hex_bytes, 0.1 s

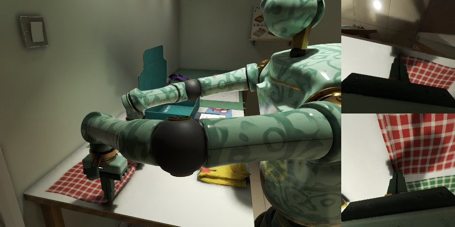R -121 453 733, -1 100 2, -97 -1 25, 2. L -177 455 528, 1 100 1, -96 0 26, 1. Base. Camera 1266, 0 37 93, 100 0 0

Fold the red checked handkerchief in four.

8017787E9800800800FFF80277C7F180A803800FFF800800800
